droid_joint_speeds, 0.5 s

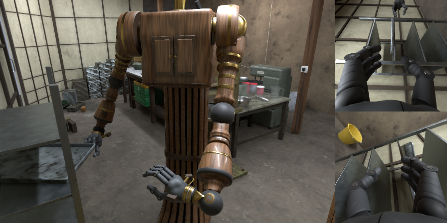R joints -38 32 54 -5 78 40, 204 -450 856, 91 42 -5, 14 -20 97, 45, tips 0 -32 145, 23 31 146, 0 31 146, -23 31 147. L joints 24 -3 36 -99 101 56, 461 -17 924, -26 -96 0, 5 -2 -100, 46, tips 0 33 145, 23 -31 146, 0 -31 146, -23 -31 146. Torso joints 924. Camera 1093 246 1426, -91 -27 -33, -28 96 -3

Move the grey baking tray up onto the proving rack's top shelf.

[0.58, 0.13, -0.85, -0.18, 0.86, -0.11, 0.64, 0.000, 0.000, 0.000, 0.000, 0.000, 0.000, 0.000, 0.000, 0.000, 0.000, 0.000, 0.000, 0.00, 0.00, 0.01, 0.00, 0.00, 0.00, 0.64, 0.000, 0.000, 0.000, 0.000, 0.000, 0.000, 0.000, 0.000, 0.000, 0.000, 0.000, 0.000, 0.000]
